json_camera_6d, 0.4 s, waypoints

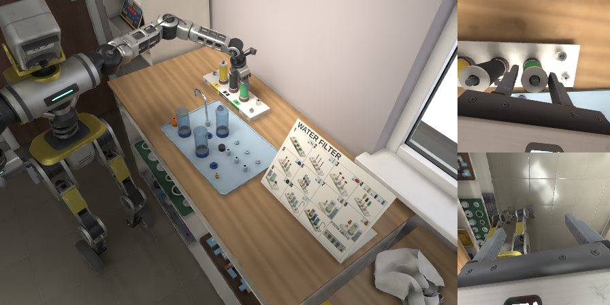R -610 112 993, 0 67 74, -67 55 -50, 110. L 74 -320 1620, 23 57 79, 42 68 -60, 54. Base. Camera 1111, 0 -67 -74
{"right": {"position": [-0.610, 0.112, 0.993], "rotation": [0.739, 0.500, -0.450, -0.673, 0.549, -0.496], "gripper": 0.110}, "left": {"position": [0.074, -0.320, 1.620], "rotation": [0.879, -0.470, 0.084, 0.420, 0.678, -0.604], "gripper": 0.054}, "base": [0.000, 0.000, 0.000]}

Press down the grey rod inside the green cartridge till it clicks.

{"right": {"position": [-0.610, 0.112, 0.993], "rotation": [0.739, 0.500, -0.450, -0.673, 0.549, -0.496], "gripper": 0.110}, "left": {"position": [0.074, -0.349, 1.588], "rotation": [0.907, -0.341, 0.247, 0.420, 0.678, -0.603], "gripper": 0.054}, "base": [0.000, 0.000, 0.000]}
